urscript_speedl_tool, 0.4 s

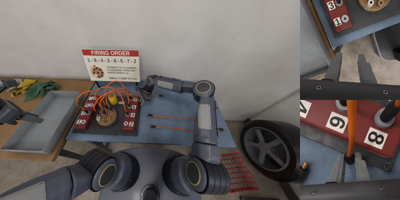R -68 651 466, -38 91 -17, -42 -1 91, 17. L -485 389 195, 9 98 18, 88 0 -47, 28. Base. Head 3 53. Camera 700, 0 80 60, 100 0 0

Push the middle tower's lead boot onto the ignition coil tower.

speedl(in_tool([0.098, 0.007, -0.204, -0.06, 0.18, 0.10]), a=5) # right
rq_move(254) # right
speedl(in_tool([0.000, 0.000, 0.000, 0.00, 0.00, 0.00]), a=5) # left
rq_move(190) # left
set_base([0.000, 0.000, 0.000])
set_head([0.00, 0.00])
